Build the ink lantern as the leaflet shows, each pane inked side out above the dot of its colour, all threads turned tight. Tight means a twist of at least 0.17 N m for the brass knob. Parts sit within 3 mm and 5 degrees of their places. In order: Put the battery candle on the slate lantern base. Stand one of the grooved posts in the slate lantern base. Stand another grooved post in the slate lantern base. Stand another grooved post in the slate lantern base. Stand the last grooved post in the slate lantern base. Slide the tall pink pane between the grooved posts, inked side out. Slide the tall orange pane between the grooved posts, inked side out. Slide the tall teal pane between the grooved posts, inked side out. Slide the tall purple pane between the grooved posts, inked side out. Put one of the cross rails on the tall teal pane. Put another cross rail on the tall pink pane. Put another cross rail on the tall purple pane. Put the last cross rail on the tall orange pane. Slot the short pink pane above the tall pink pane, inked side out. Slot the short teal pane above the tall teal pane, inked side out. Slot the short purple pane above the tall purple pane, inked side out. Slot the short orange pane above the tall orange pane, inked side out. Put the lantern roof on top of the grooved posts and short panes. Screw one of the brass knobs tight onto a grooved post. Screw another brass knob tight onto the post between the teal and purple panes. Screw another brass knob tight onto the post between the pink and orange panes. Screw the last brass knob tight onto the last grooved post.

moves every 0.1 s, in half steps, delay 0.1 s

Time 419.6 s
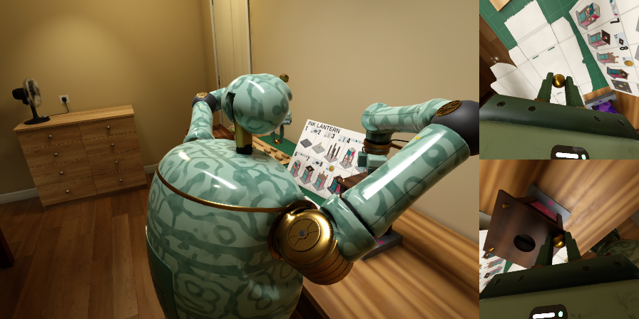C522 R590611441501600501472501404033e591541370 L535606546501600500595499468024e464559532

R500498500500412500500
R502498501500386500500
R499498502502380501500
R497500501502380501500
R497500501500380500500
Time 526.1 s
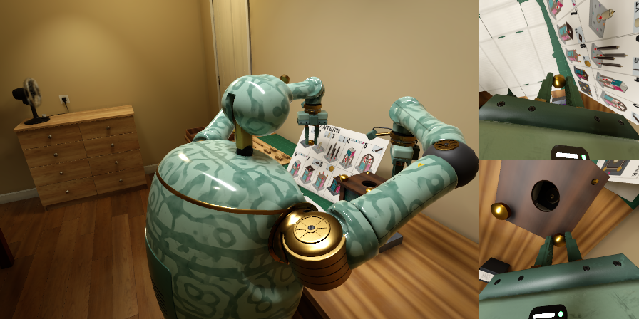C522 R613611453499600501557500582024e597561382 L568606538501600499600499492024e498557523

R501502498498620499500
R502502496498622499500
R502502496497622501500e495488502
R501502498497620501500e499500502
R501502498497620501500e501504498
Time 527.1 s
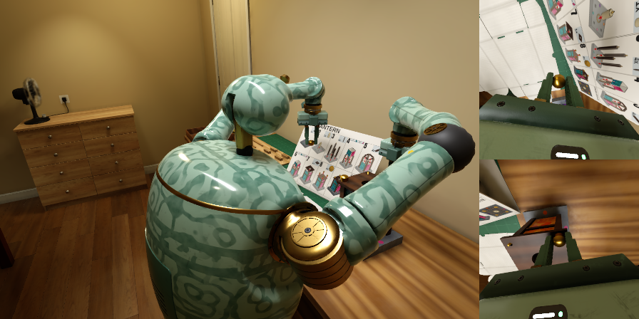C522 R613611453500600501530500404024e594555382 L568606538500600499600499492024e498557523

R498498499502442501490e500498504
R498498499500470500500
hold
hold
R498500499500528500500e502504496
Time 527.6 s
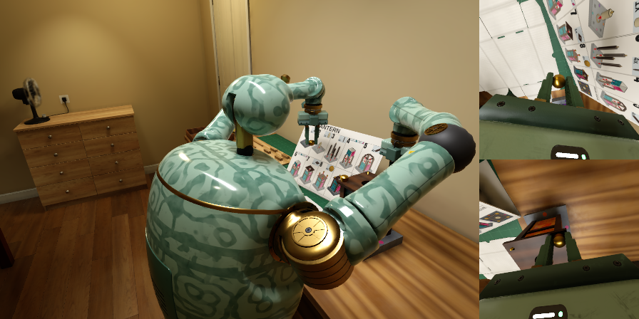C522 R613611453500600501542500409023e594555382 L568606538500600499600499492024e498557523

R496500498500558500500
R496500498500570500500e500498500
R496500498500572500500
R498500499500572500500e501502498
R498500499500568500500
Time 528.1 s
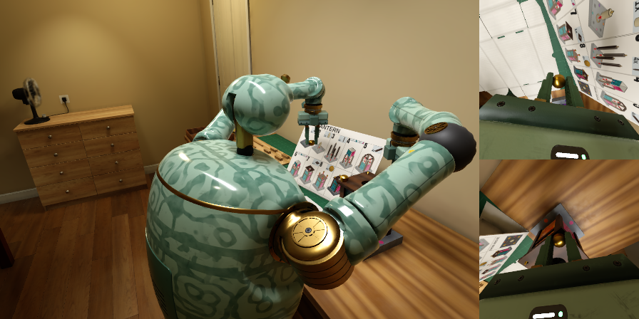C522 R613611452501600501479501402024e594554382 L568606538500600499600499492024e498557523

R497500501500544500500e502504501
R498500499500518500500
hold
hold
hold
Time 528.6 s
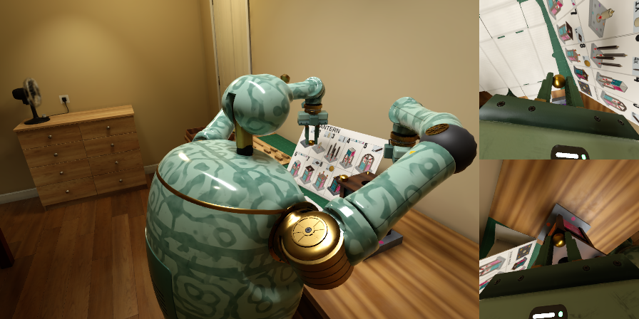C522 R613611452501600501467501406024e594555382 L568606538500600499600499492024e498557523

hold
R498500499500502500512 L518496464500498500500
R499496497500502500520 L539494428
R500480485 L553494405502498501500
R502460466 L555494400500496500500
R503452438 L554492397500496500500e552494462
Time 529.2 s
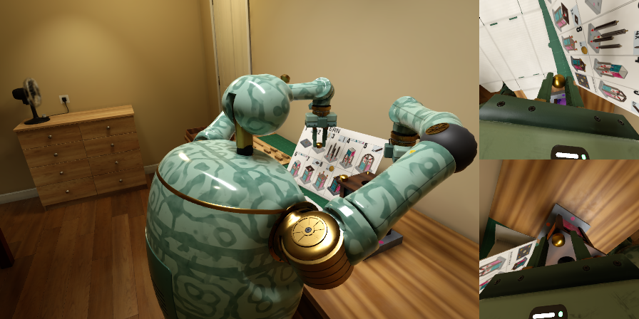C522 R613608450501600500466501406044e594552379 L577605523500600499600500494024e506554517

R506456413 L554492397501496498500e557500460
R509460397 L556494398501496498500
R512464389 L556494398498496499500
R510466393 L556494398498496499500
R507470400 L555496402501496498500e559510436
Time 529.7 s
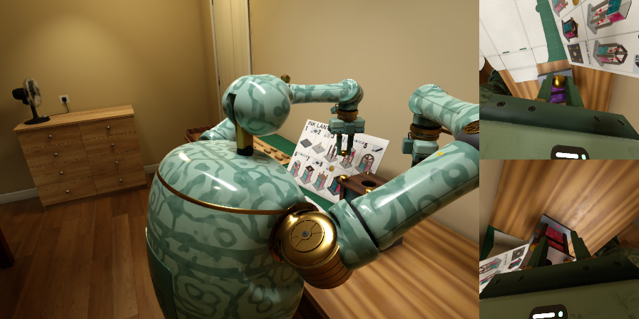C522 R616597423501600501466502406044e596546353 L594604493500600499600500498024e522553502

R505478425 L545502419e550518448
R504486451 L533508440501498498500e538516458
R501492478 L518510469e517508477
R499496493 L508510486e509506491
Le503504499
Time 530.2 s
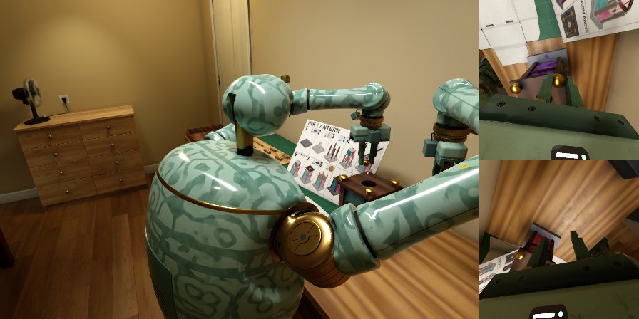C522 R617593412501600501466501406044e595545343 L601605479501600500600499500024e530556493

hold
L498498499
hold
L499500497
L500508491
